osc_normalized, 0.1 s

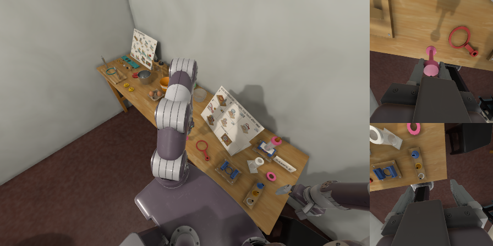R 355 -239 1053, 0 0 -100, 0 -100 0, 94. L 327 375 963, 0 0 -100, -1 -100 0, 38. Base. Camera -7 52 1734, 40 40 -83, 71 -71 0

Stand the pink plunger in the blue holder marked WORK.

[-0.001, -0.002, 0.000, 0.000, 0.000, 0.000, -1.00, 0.016, -0.127, 0.080, 0.000, 0.000, 0.000, 1.00, 0.000, 0.000, 0.000]
